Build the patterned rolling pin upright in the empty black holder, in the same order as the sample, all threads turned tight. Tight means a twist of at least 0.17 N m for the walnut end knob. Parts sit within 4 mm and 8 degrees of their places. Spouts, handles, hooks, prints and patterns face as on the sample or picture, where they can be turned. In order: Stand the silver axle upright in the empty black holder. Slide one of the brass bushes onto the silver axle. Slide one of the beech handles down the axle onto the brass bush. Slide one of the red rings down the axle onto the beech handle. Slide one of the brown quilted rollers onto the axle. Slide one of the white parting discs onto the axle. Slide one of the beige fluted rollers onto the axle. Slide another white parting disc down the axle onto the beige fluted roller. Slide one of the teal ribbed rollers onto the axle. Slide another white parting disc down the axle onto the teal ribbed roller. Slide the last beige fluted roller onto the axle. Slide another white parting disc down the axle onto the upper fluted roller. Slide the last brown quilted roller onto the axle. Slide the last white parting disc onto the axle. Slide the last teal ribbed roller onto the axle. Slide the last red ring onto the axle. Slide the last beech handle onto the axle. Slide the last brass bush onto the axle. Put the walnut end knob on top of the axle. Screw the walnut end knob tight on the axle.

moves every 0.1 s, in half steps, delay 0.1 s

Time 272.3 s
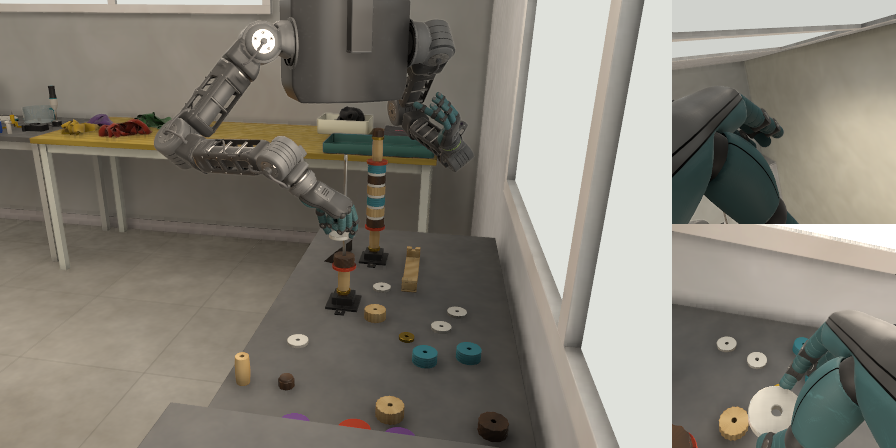C520 R506606551513593535593500463027t515516624i515573626m507544568r490541560e406572597 L561549623423437493468529590096t515512623i521394624m504394625r487393622e559570729

R505402528502478499500
R507404529500478500500
R506404531500478500500
R507406535502478501500
R507412543502482501500
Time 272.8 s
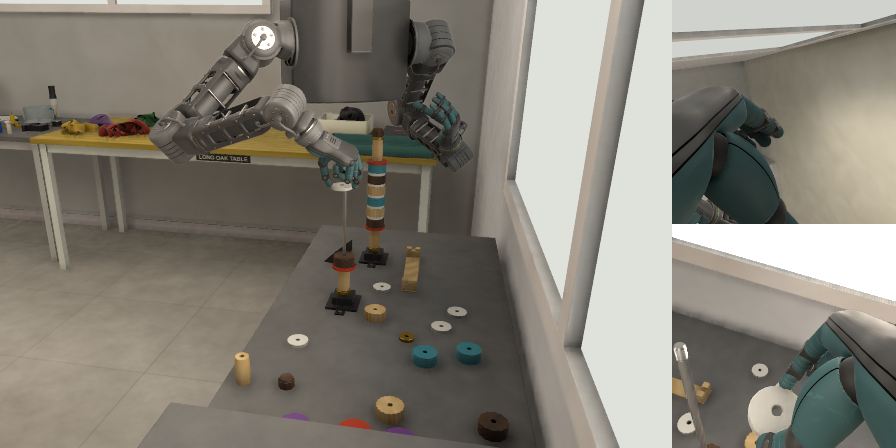C520 R507580560506593537599500483027t515516624i515573626m507544568r490541560e408566587 L561549623423437493468529590096t515512623i521394624m504394625r487393622e559570729

R506422549502484501500
R505448543502488501500t501507500i500493499m500500499
R504476530
R502494517
Ri501494499
